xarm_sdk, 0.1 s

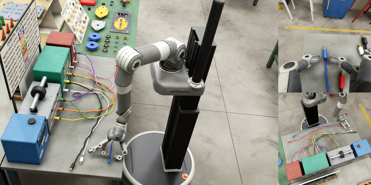R 400 377 23, 27 61 -75, 96 -25 14, 23, tips 0 -25 158, 30 122 160, 0 22 160, -30 119 162. Base. Camera 465 1417 1490, -13 -73 -67, -99 8 9
arm.set_servo_cartesian([400.2, 377.4, 22.9, 169.4, -40.6, 82.4])
arm.set_gripper_position(131)
arm.move_thumb(0.0, -24.6, 157.8)
arm.move_index(30.3, 121.8, 159.6)
arm.move_middle(0.0, 22.2, 160.1)
arm.move_ring(-30.3, 118.9, 162.0)
base.move(0.0, 0.0, 0.0)

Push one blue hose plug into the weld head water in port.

arm.set_servo_cartesian([403.8, 384.3, 9.7, 169.4, -40.6, 82.8])
arm.set_gripper_position(92)
arm.move_thumb(0.0, -21.5, 157.8)
arm.move_index(30.3, 125.1, 156.3)
arm.move_middle(0.0, 17.2, 160.1)
arm.move_ring(-30.3, 124.4, 156.5)
